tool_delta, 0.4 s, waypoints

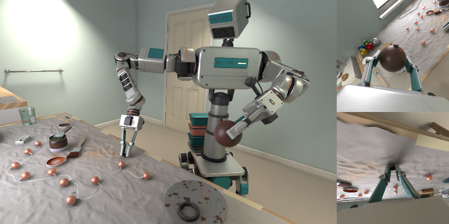R -191 422 723, -12 87 -48, 97 0 -24, 17. L 180 201 462, -79 49 -37, -5 54 84, 77. Camera 443, 1 28 96, 100 -3 0

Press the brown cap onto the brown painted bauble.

R489500481500500500492 L500500500500500500490
